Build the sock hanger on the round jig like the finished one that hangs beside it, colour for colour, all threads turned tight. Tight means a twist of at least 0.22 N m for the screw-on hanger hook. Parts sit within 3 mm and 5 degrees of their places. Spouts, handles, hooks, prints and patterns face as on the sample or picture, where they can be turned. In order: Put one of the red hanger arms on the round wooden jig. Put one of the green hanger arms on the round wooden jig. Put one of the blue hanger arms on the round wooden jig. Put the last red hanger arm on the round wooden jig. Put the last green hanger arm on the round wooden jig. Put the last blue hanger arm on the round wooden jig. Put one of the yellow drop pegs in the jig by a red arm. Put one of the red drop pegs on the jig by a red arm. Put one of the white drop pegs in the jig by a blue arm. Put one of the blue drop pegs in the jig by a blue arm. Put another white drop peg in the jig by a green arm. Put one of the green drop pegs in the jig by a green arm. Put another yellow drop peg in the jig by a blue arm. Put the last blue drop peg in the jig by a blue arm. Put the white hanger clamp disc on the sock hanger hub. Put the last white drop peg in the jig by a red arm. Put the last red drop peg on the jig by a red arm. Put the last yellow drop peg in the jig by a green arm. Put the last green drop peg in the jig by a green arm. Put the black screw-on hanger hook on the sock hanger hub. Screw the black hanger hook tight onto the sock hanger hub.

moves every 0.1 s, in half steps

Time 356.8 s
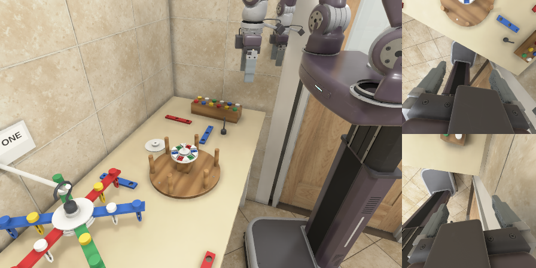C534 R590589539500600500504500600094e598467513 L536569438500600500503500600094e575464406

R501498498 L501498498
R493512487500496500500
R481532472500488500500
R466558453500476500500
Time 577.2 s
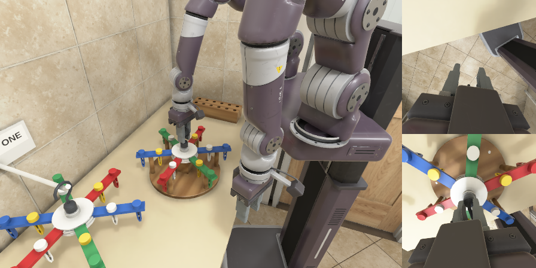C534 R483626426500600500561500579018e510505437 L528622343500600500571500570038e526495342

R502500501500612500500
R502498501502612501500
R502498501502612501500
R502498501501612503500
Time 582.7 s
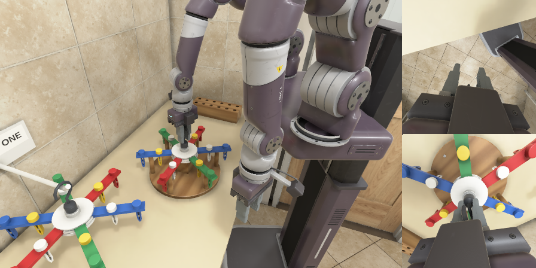C534 R483627426500600500417500444018e510506437 L528622343500600500571500570038e527495343

R502498501500612500500
R502498501500612500500
R502498501502614501500
R502498501502614501500
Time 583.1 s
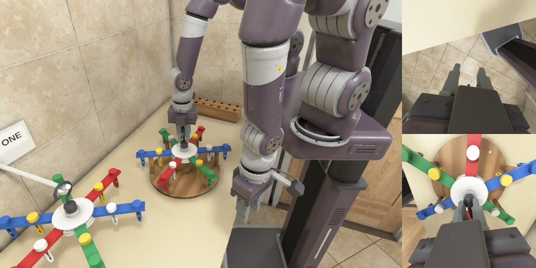C534 R483627426500600500403500524018e510506437 L528622343500600500571500570038e527495343

R502498501500612500500
R502498501500612500500
R502500501500614500500
R504500502500614500500
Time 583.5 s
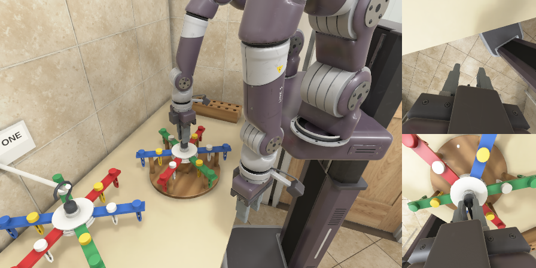C534 R483627426500600500443500582018e510506437 L528622343500600500571500570038e527495343

R504498502500612500500
R504498502502612501500
R502498501502614501500
R502500501500614500500
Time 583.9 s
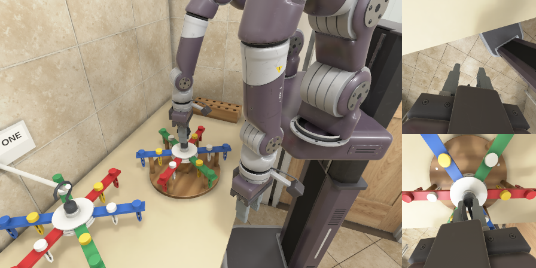C534 R483627426500600500533500594018e510506437 L528622343500600500571500570038e527495343

R502500501500612500500
R502498501500612500500
R502498501502612501500
R502498501502614501500
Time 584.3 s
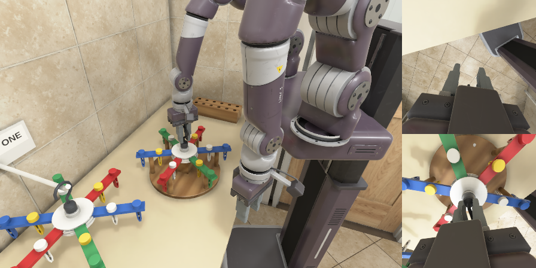C534 R483627426501600500592499539018e510506437 L528622343500600500571500570038e527495343

R502498501501614503500
R502498501499612502500
R502498501500610500500
R502500501500600500500
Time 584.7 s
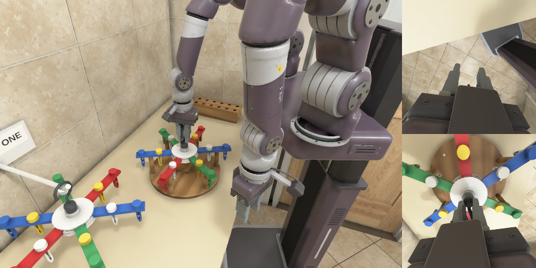C534 R483627426500600500591500458018e510506437 L528622343500600500571500570038e527495343

R502500501502584501500
R501498503502562501500
R502498501500542500540
R502498501500522500540
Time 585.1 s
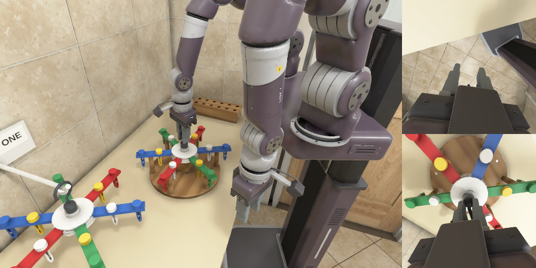C534 R483627426500600500561500421022e510506437 L528622343500600500571500570038e527495343

R504498502500506500538
hold
hold
hold
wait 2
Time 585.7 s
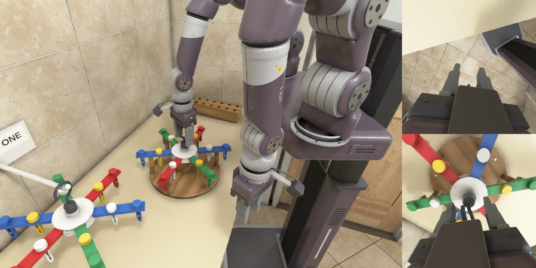C534 R483627426500600500559500419060e510506437 L528622343500600500571500570038e527495343

R501500503500450500500
R501500503500400500500
R502498501498380499500
R502498501498380499500
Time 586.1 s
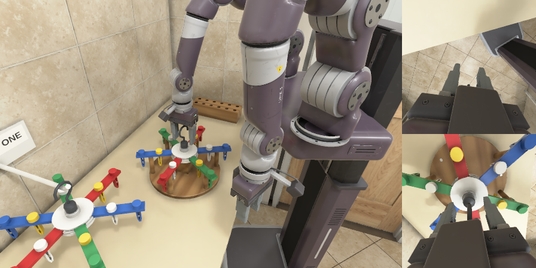C534 R483627426500600500594500465060e510506437 L528622343500600500571500570038e527495343

R502498501497380501500
R502498501497378501500
R504498502500378500500e495498497 Le502500501
R501498503500378500500
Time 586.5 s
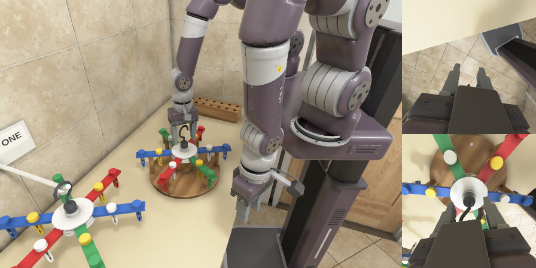C534 R483627426500600500591500541060e510506437 L528622343500600500571500570038e527495343

R502500501500378500500
R502500501500380500500
R502498501498380499500
R501496503498378499500
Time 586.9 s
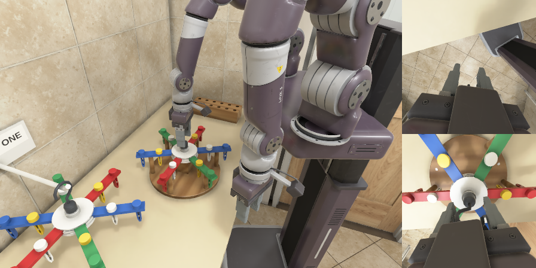C534 R483627426500600500514500599060e510506437 L528622343500600500571500570038e527495343

R501498503500378500500
R502498501500378500500
R504498502500378500500
R504498502498380499500
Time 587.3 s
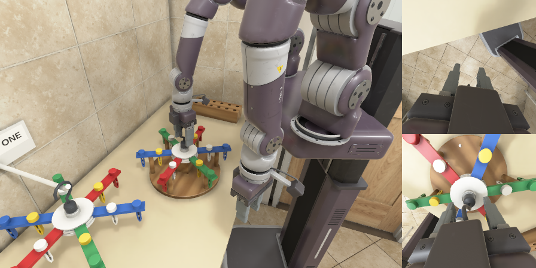C534 R483627426500600500431500572060e510506437 L528622343500600500571500570038e527495343

R502500501498380499500
R501500503500378500500
R503498504500378500500
R504498502500378500500
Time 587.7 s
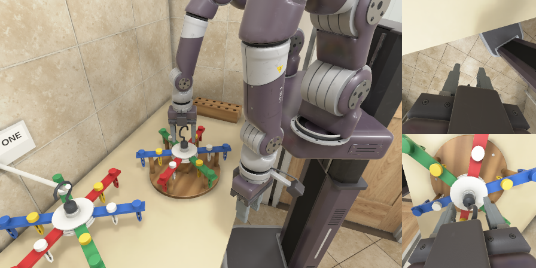C534 R483627426500600500400500502060e510506437 L528622343500600500571500570038e527495343

R502498501500378500500
R502498501498380499500
R502498501498380499500
R502500501497378501500
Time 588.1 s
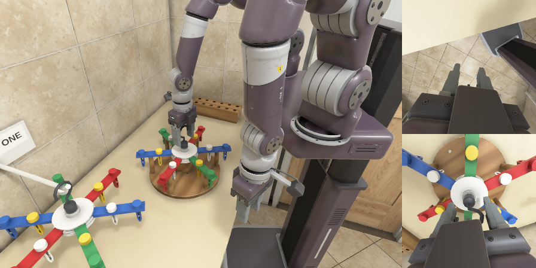C534 R483627426501600500445501417060e510506437 L528622343500600500571500570038e527495343

R502500501497378501500
R503498504500388500460
R501498503500428500460
R502498501500472500472
